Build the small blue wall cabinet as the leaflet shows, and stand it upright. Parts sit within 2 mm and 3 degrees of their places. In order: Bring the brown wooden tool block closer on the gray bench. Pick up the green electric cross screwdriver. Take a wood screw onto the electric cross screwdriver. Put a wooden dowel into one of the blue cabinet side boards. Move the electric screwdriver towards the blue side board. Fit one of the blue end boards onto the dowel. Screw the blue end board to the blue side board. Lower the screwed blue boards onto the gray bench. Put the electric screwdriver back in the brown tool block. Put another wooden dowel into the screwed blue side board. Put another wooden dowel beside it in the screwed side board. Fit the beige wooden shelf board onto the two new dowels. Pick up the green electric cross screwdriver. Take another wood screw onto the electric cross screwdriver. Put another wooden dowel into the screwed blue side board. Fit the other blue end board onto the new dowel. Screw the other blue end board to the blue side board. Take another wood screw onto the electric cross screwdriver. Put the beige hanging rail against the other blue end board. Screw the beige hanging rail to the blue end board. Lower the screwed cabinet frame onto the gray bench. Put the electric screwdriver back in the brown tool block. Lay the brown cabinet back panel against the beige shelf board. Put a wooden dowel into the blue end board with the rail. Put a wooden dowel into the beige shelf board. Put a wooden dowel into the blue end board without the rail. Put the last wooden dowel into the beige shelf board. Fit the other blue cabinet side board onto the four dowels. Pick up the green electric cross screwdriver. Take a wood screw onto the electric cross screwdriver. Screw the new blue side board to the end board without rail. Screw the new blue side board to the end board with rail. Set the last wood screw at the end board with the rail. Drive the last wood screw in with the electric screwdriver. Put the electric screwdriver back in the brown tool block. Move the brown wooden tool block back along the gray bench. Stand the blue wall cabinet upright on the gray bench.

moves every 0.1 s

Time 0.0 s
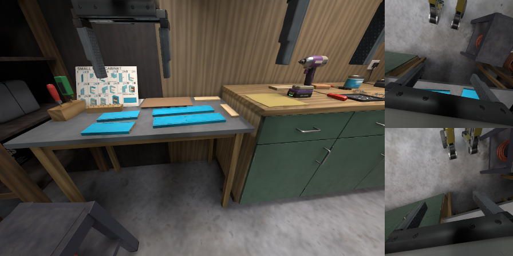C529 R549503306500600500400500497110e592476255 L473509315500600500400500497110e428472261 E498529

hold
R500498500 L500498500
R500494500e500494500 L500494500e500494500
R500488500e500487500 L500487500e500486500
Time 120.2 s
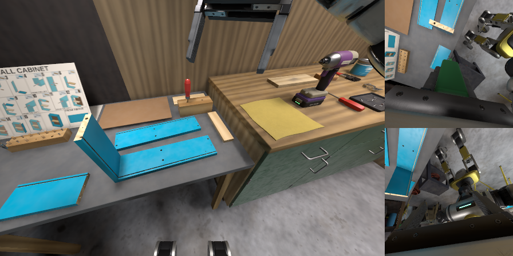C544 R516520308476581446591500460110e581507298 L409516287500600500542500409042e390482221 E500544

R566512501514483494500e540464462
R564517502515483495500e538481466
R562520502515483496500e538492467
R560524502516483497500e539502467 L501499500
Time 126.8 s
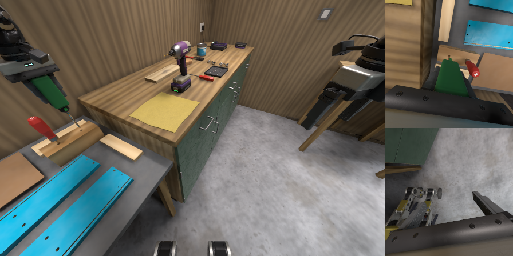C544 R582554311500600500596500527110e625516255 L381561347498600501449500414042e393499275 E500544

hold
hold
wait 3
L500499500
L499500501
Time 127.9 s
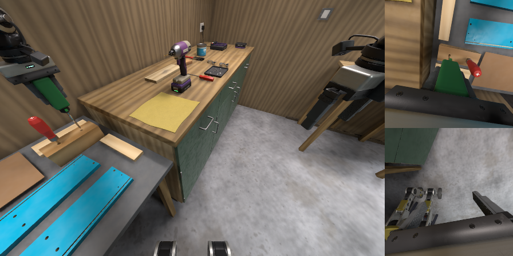C544 R582554311500600500596500527110e625516255 L380562348498600501450500414042e393500276 E500544

L498505500
L499505500
L500504500
L500504500
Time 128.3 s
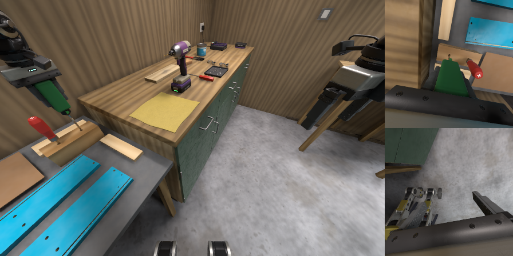C544 R582554311500600500596500527110e625516255 L379564348498600501450500413042e392501276 E500544

L500504500
L500505499
L500505499
L500505500
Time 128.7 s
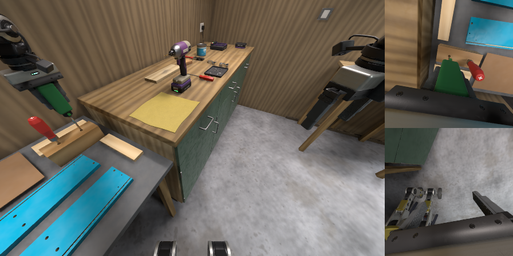C544 R582554311500600500596500527110e625516255 L379567348498600501450500413042e392502276 E500544

L500504500
L500504500501500501500
L500505500
L499504501
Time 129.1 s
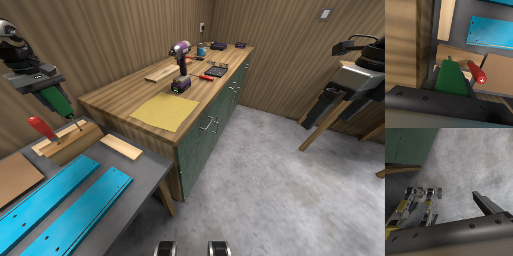C544 R582554311500600500596500527110e625516255 L379569347498600502450500413042e392503276 E500544

L499504501
L499503501
L500502500
hold
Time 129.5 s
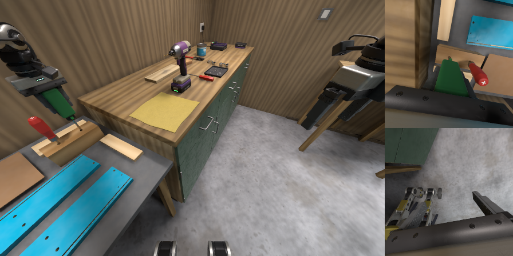C544 R582554311500600500596500527110e625516255 L379571347498600501450500413042e391503276 E500544

hold
L499502501
L499505501
L500511501
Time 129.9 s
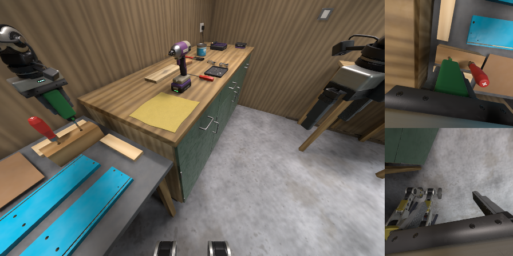C544 R582554311500600500596500527110e625516255 L379572348498600501450500413042e391504277 E500544

L500514501
L499514501
L499511501
L499508500
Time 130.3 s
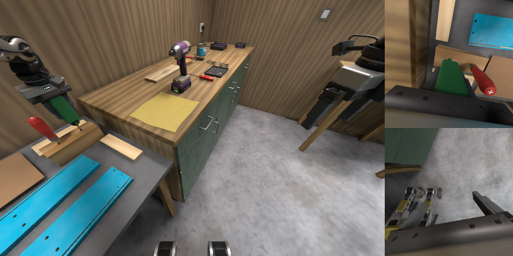C544 R582554311500600500596500527110e625516255 L379578347498600501450500413042e391506278 E500544

L500505501
hold
L500500501500500501526
hold
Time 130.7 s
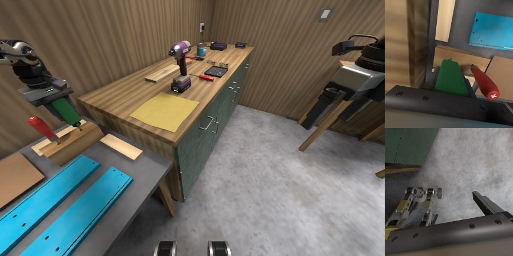C544 R582554311500600500596500527110e625516255 L379580348497600501450500413044e391506278 E500544

hold
hold
L499498499
L500487499
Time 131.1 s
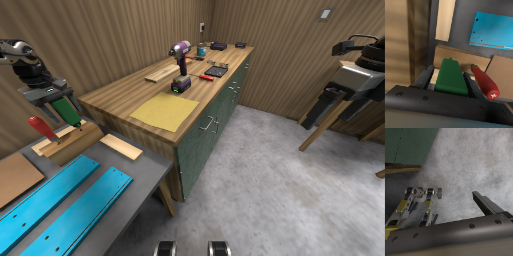C544 R582554311500600500596500527110e625516255 L379579348497600501450500413068e391506278 E500544

L501472499
L502456500
L502446499
L501450499
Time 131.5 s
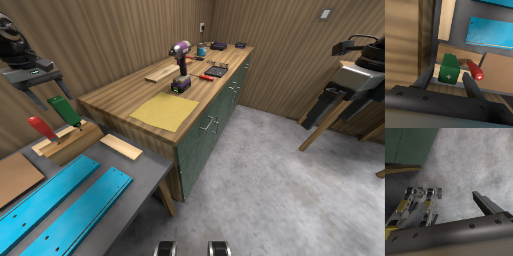C544 R582554311500600500596500527110e625516255 L380562347497600502450500413068e393500276 E500544

L501463499500500500460
L500481500500500500460
L500494500500500500460
L500500500500500500488
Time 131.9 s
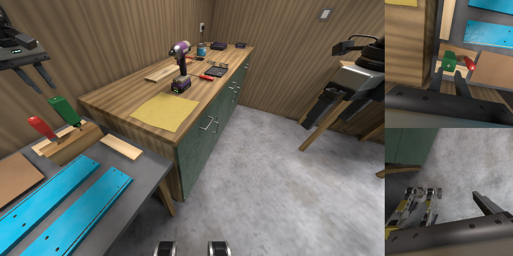C544 R582554311500600500596500527110e625516255 L380552347497600502450500413028e394497275 E500544

hold
hold
hold
hold
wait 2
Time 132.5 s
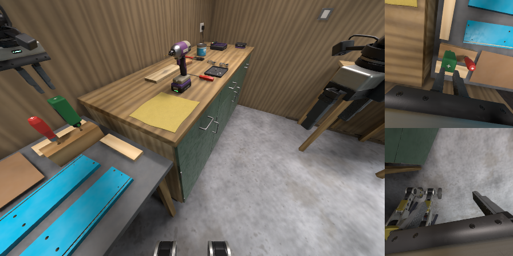C544 R582554311500600500596500527110e625516255 L380552347497600502450500413020e394497275 E500544

B498500504
B494500514
B487500528
R499499500 B480499542
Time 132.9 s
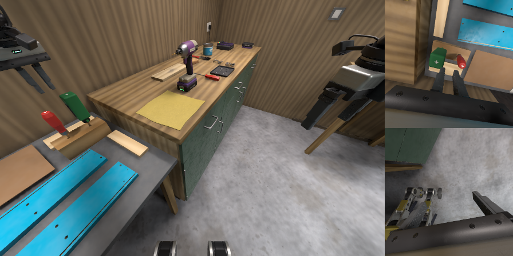C544 R582554311500600500596500527110e625515254 L380552347497600502450500413020e395496278 E500544

L498499498 B474499555
B470498564
R499500500 B467498570
L500500499 B466498574
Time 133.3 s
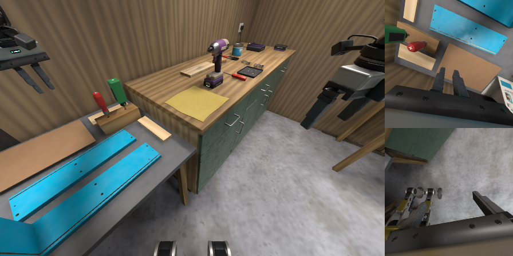C544 R582554311500600500596500527110e625515255 L379552347497600502450500413020e394497275 E500544

L500500499 B466498574
B467498570
B470498563
B475498554
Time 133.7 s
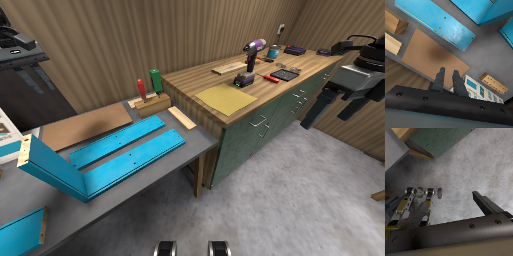C544 R582554311500600500596500527110e626515254 L379552347497600502450501413020e395497278 E500544

L501500501 B481499542
R501501500 L501500502 B488500528
L501500502 B495500513
R501500500 L502500502 B502500508
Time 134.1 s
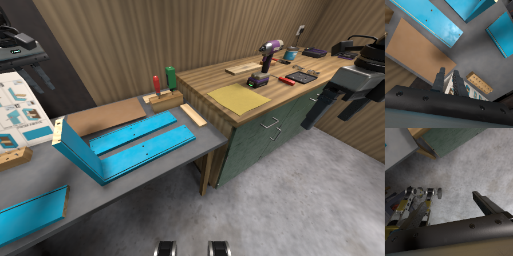C544 R582554311500600500596500527110e625515255 L379552347497600502450501413020e394497275 E500544

B509500515
L500501501 B516500529
L498502500 B523501542
B529502553
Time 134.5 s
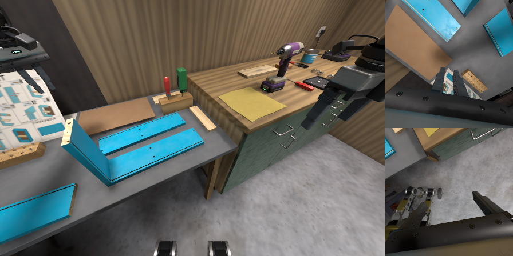C544 R582554311500600500596500527110e625516255 L380552347497600502450500413020e394497275 E500544

R499500502 L499500500 B534502563
B538502570
L499500499 B540503574
B541503576
